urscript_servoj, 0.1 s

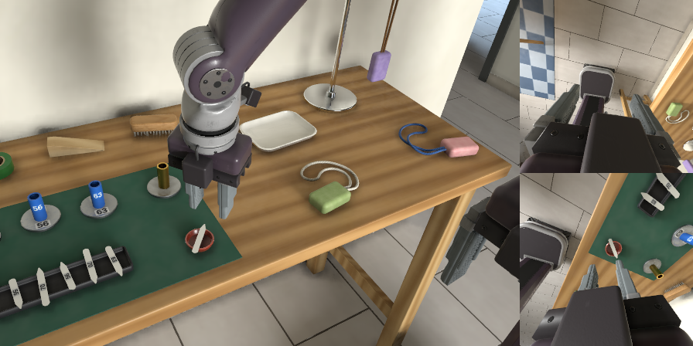R joints 22 72 5 64 -11 41 -49, 517 -406 111, -8 -10 -99, 58 -81 4, 35. L joints -35 41 18 91 0 31 35, 411 -56 210, 0 0 -100, 0 -100 0, 94. Torso joints 852. Camera 753 12 553, -47 -62 -63, -83 56 7
servoj([0.3875, 1.2638, 0.0835, 1.1211, -0.1905, 0.7117, -0.8629]) # right
rq_move(160) # right
servoj([-0.6096, 0.7081, 0.3077, 1.5885, -0.0023, 0.5359, 0.6115]) # left
rq_move(0) # left
set_torso([0.852])

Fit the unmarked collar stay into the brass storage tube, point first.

servoj([0.3478, 1.4549, 0.0317, 0.9187, -0.2344, 0.7587, -0.9190]) # right
servoj([-0.6098, 0.7083, 0.3075, 1.5883, -0.0015, 0.5374, 0.6111]) # left
